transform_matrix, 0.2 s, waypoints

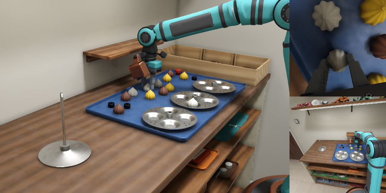R 724 228 27, 0 0 -100, -100 -9 0, 33. Camera -189 1239 492, 63 -69 -35, -73 -69 3
matrix: 0.091 -0.996 -0.001 0.724 -0.996 -0.091 -0.002 0.228 0.002 0.002 -1.000 0.027; gripper: 0.033

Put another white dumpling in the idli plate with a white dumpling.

matrix: 0.091 -0.996 -0.001 0.719 -0.996 -0.091 -0.002 0.226 0.002 0.001 -1.000 0.057; gripper: 0.032
